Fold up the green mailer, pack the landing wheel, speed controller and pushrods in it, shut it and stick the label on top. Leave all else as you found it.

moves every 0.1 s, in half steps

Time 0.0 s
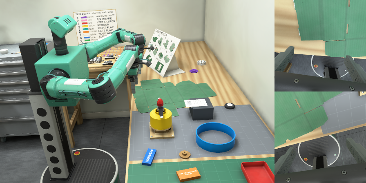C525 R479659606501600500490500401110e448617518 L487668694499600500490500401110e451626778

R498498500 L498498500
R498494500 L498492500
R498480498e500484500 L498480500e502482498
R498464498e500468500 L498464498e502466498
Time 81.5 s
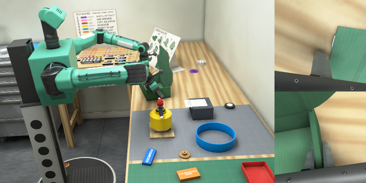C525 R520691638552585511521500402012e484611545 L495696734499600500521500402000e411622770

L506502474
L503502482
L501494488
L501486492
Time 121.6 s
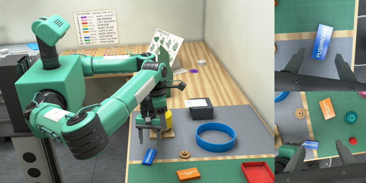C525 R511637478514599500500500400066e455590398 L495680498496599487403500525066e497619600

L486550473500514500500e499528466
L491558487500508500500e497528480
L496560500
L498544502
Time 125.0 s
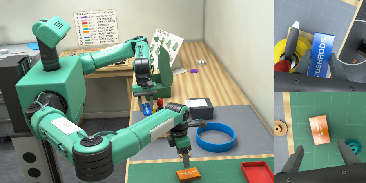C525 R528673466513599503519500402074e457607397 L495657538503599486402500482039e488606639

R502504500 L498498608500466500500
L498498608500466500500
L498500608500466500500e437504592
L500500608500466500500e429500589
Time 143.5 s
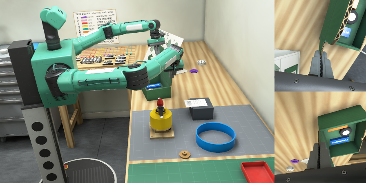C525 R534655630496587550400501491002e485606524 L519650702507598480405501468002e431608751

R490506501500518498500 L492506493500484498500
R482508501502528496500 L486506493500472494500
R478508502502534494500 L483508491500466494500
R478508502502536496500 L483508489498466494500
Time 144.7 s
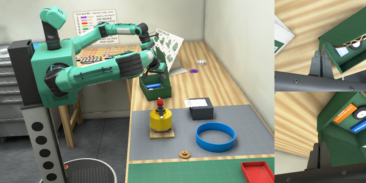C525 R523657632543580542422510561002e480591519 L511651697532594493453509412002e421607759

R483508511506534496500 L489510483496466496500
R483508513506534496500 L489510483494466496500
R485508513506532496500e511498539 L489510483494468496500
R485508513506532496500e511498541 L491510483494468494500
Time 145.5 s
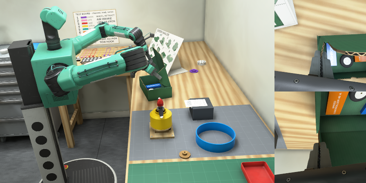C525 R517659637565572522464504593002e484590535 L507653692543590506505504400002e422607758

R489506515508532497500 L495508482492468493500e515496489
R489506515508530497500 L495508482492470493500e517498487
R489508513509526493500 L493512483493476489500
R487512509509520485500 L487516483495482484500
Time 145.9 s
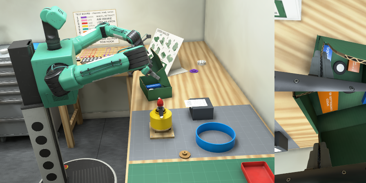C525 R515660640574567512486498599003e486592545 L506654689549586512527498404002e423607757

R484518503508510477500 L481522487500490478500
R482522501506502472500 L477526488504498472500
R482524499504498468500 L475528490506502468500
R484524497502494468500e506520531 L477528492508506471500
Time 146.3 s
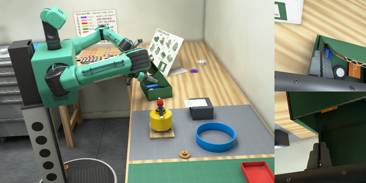C525 R512666639587547514488494599003e488598551 L501659688568572517528496404002e420612760

R488522495498492470500 L480528493510508473500
R490520495498492472500 L482524493510508477500
R492512497499494482500 L486518493507506484500e496512504
R494504500499496490500 L492508493502504494500e498502502
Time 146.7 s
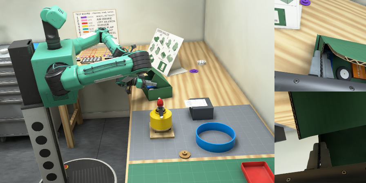C525 R511669638593532518483496598003e489602556 L499663688579559518524497403002e418617762

hold
L496502494
hold
hold
L496500494500502502512
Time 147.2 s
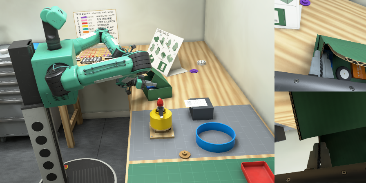C525 R511670638593531518482497598003e489602556 L498663688579559518524497403002e417618762

L494500494
L488492495
L478484494
L459468491
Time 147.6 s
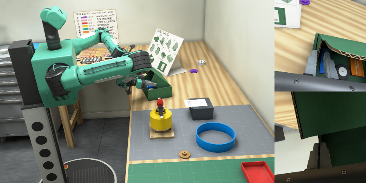C525 R511670639593531519481497598002e489602556 L496662687579559517523497403014e417617762

L446460492502502500512
L457474511506512506500
L478494532511524515511
L490494533513528517500
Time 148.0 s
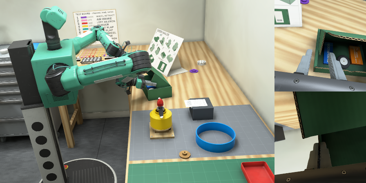C525 R510670639593531518481497598002e489602556 L488657690577563512514503401037e407614767

L494484522511530517513e449474518
L495476510511530517500
L494472504513528517511
L494470502513528519500
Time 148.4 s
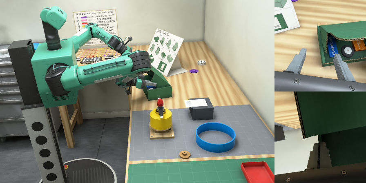C525 R510670639593531518482498598002e489602556 L487653693570572502490512401062e398609770

L494468500511530519500
L494468500511530517500
L496468498513528517500
L498470496513528517500
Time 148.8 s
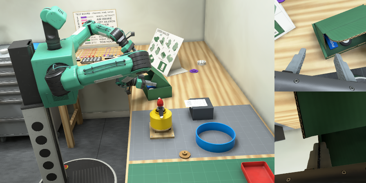C525 R510670639593531518482498598002e489602556 L486646694558581494466517407062e396604770

L501472492513530517500
L505474490513530517500
L509474487511528517500e531472482
L511478483511528517500
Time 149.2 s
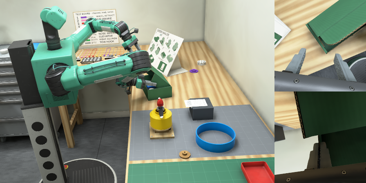C525 R511670639593531518482498598002e489602556 L487640692545589489444519419062e401599768

L516480477513530517500
R498498498 L520484473513528517500
L522486472513528517500
L524486472511530517500
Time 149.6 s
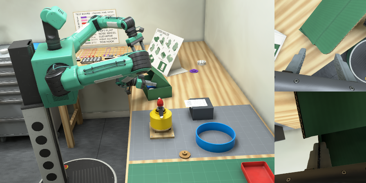C525 R511670639593531518482498598002e489602556 L492637687530595489425516436062e412594761

L524486472511528517500
L524486472513528517500
L524486472513530517500
L526486472511528517500e556480448
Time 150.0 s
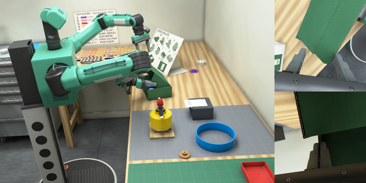C525 R510670639593531518482498598002e489602556 L497634681515599492411510456062e424590752

L526486472511528517500
L522486474511526515500
L520488477511522513500
L513490487507516509500
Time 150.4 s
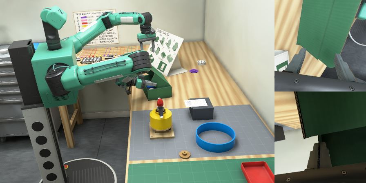C525 R511670639593531518482498598002e489602556 L503632676502600498403501475062e435587740

L505494492504508504500
hold
hold
L498498500500500498500
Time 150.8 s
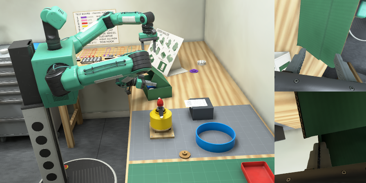C525 R511670639593531518482498598002e489602557 L504631675499600500402499479062e437586738

R498498498500500500500
L498498498
L500504494
L512530475500502500500
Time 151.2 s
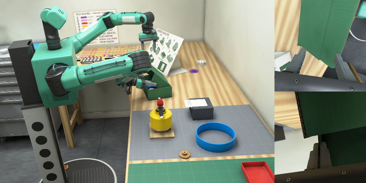C525 R511670639593531518482498598002e489602556 L504632675500600500402500479062e437586738

R498498500 L519554455
L505550456500502500500e526518478
L482534469e509508493
L469528484
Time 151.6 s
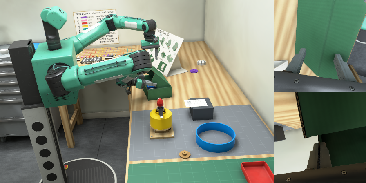C525 R511670639593531518482498598002e489602557 L505642666500600500402500481061e441590735

L471532492
L480540497
L490546497
L498546498
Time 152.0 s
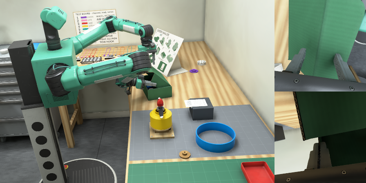C525 R510670639593531518482498598002e489602557 L501650666500600500402500481061e441593737

L506542498
R498496498 L514538501
L518532503500500500500e511514493
L520526503500500502500
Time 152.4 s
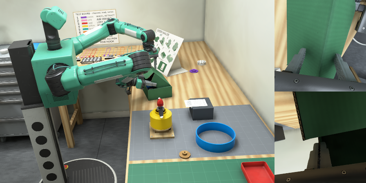C525 R511670639593531518482498598002e489602557 L504657666499600500402499481062e443597736

L516518503500500504500
L498500500500500496500
L480482497503500490500
L474474496500500500500
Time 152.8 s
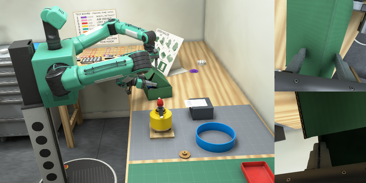C525 R511670639593532518482498598002e489602557 L504657666500600500402500481062e442597736

R496496500500500498512 L480476497497500514500
R498498500 L490486497497500514500
R496498498
R486496495 L498498498
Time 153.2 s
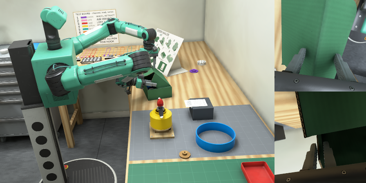C525 R510669639593531517482498598014e489602557 L501654665492600498402492481062e443596736

R474492494
R455484491e500492504
R439478485e497486512
R441478482e493474520
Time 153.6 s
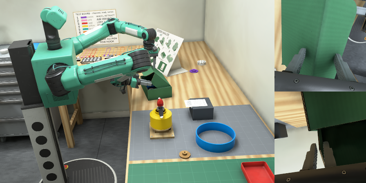C525 R501666637593531518482498598014e489600558 L501654665492600498402492481062e443596736

R454482477500500502500e491462511
R480488448497500512500e491458459
R508492422496500524500e490460397
R529496428496500530500e487478373
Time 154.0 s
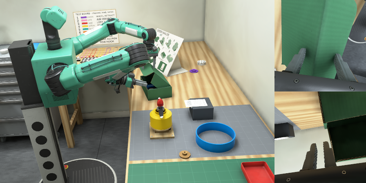C525 R497664626590540517482498598014e486591549 L501654666492600498402492481062e443596736

R540498451494500532500e484490387
R550502478492500533500e482488418
R554502496493500534500e484486447
R554502502493500534500e489490465
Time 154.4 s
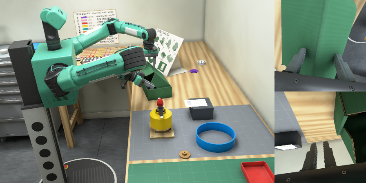C525 R507664620577562515482499598014e483588531 L501654665492600498402492481062e443597736

R556500502493500534500e492490477
R556504504493498534500e495492492
R558504508493498534500
R559506516493500534500
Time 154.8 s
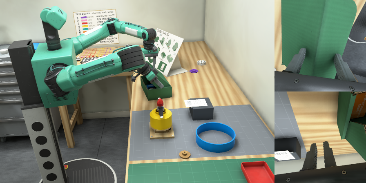C525 R521665621558580511482499598014e481586528 L501654665492600498402492481062e443597736

R561508521493500534500
R561510523493498534500
R560512525493498534500
R560512525494500532500
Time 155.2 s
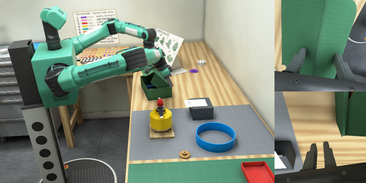C525 R535668626535593507482500598014e485592537 L501654665492600498402492481062e443597736

R558510528494500532524
R543510545494498532500
R525512564494498532540
R504512583494500528525
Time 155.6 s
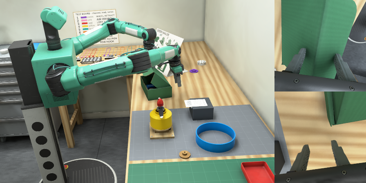C525 R545671636510599502481500598055e489601557 L501654665492600498402492481062e443597736

R487512591494500524531
R482512587495500520500
R484510581497500518528
R477516566497500516500
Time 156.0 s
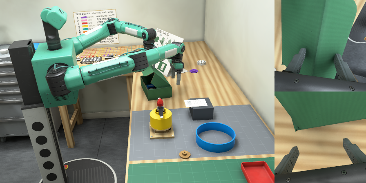C525 R543673656493600499481500598107e485611586 L501654665492600498402492481062e443597736

R464526549497500514500
R468524530499500508500
R479516514500500504500
R490506503
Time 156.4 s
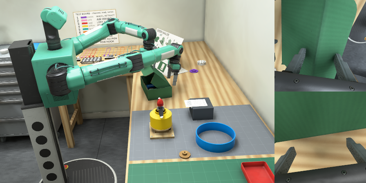C525 R537679665485599497480500598110e480617599 L501654666492600498402492481062e443596736

hold
hold
hold
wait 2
R496496494
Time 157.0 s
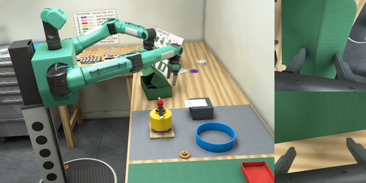C525 R536679665485599497480500598110e479618600 L501654666493600498402492481062e443596736

hold
R494498496
hold
hold
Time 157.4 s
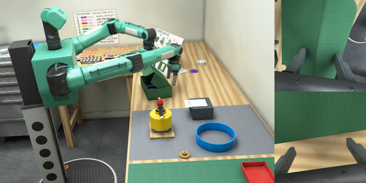C525 R536679665485599497480500598110e480617599 L501654666492600498402492481062e443597736

R484500493
R475502490500502500500 L500502498
R479500488 L506512498502500494500
R486496493 L512524499503500490500
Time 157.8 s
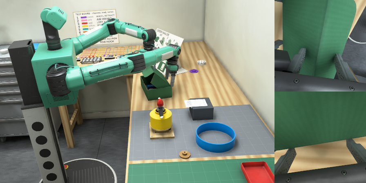C525 R533679664485599497481500598110e483615593 L502656665495600499402495481062e443597736

L514534501503500488500e504508498
L512538503503500488500
L506540500503500486500
R494500498 L502540500503500480500
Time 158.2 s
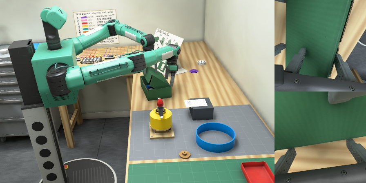C525 R533679664485599497482500598110e483615592 L504664666505600501402505481063e443599737

L498538500506500472500
L494538500506500470500
L490532497506500470500
L488526497506500472500e491502511
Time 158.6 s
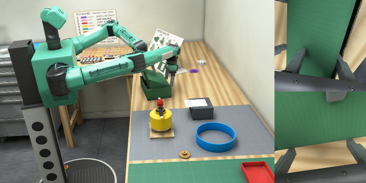C525 R533679664485599497482500598110e483615592 L503671666527596505406528482063e440600740

L490514497503500482500
L494504498
hold
hold
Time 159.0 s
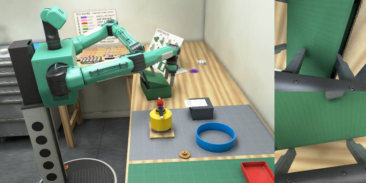C525 R532679664485599497481500598110e483615592 L502672666532594506407533482063e439600741

L486500495497500514500
L473500492496500528525
L469502492496500530500
L473504492494500526529
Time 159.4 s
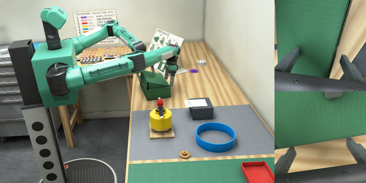C525 R532679664485599497481500598110e483615592 L497672665516599503403516481098e440601741

L479512492494500522500
L484518495497500518504
L488524495497500518500
L492526497497500516500
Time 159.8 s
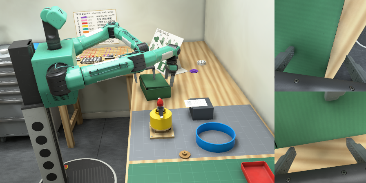C525 R532679664485599497481500598110e483615592 L495676664503600500402502481110e441604740

L494522498
L496516498
L496512498
hold
